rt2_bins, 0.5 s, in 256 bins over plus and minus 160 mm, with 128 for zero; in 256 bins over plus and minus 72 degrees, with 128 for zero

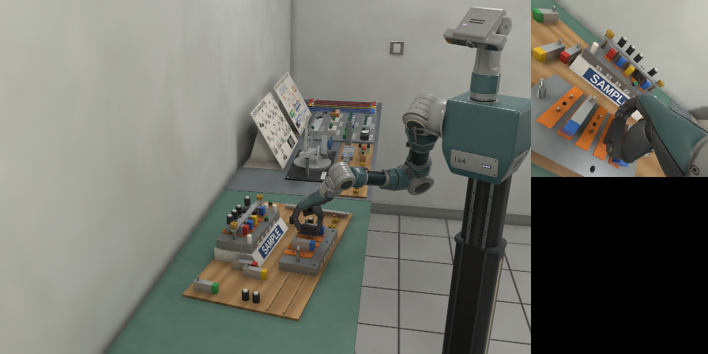R 229 -462 84, -3 -2 -100, 38 -92 0, 48, tips 15 14 124, 24 77 126, 6 77 125, -10 43 56, -22 42 51. Base. Camera 1581 572 959, -69 -62 -38, -67 74 -1

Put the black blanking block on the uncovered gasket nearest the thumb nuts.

0 128 128 120 128 128 128 168 128 128 128 128 128 128 128 128 128 128 128 128 128 128 128 128 128 128
